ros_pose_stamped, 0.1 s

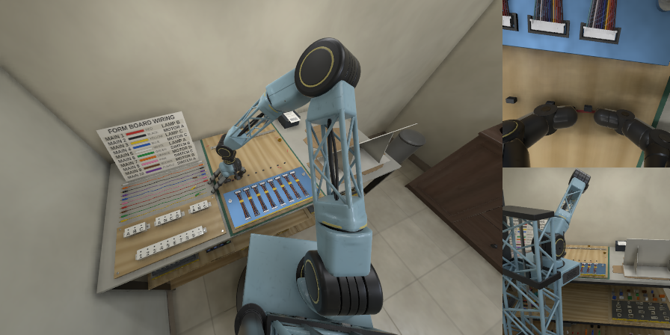R 511 378 12, 0 0 -100, -54 84 0, 19, tips 0 -23 158, 30 125 157, 0 20 160, -30 125 157. Base. Head 7 54. Camera 13 212 829, 59 7 -81, 12 -99 0
pose: {position: {x: 0.5107, y: 0.3783, z: 0.0119}, orientation: {x: -0.284, y: 0.959, z: 0.000, w: 0.000}}
gripper: {position: 0.0193}
thumb: {thumb_x: 0.0000, thumb_y: -0.0230, thumb_z: 0.1577}
index: {index_x: 0.0303, index_y: 0.1247, index_z: 0.1568}
middle: {middle_x: 0.0000, middle_y: 0.0195, middle_z: 0.1600}
ring: {ring_x: -0.0303, ring_y: 0.1247, ring_z: 0.1569}
base: {forward: 0.0000, left: 0.0000, turn_left: 0.000}
head: {pan: 0.118, tilt: 0.938}

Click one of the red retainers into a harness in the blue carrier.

pose: {position: {x: 0.5099, y: 0.3781, z: 0.0106}, orientation: {x: -0.283, y: 0.959, z: 0.002, w: -0.001}}
gripper: {position: 0.0166}
thumb: {thumb_x: 0.0000, thumb_y: -0.0230, thumb_z: 0.1567}
index: {index_x: 0.0303, index_y: 0.1227, index_z: 0.1588}
middle: {middle_x: 0.0000, middle_y: 0.0175, middle_z: 0.1590}
ring: {ring_x: -0.0303, ring_y: 0.1227, ring_z: 0.1589}
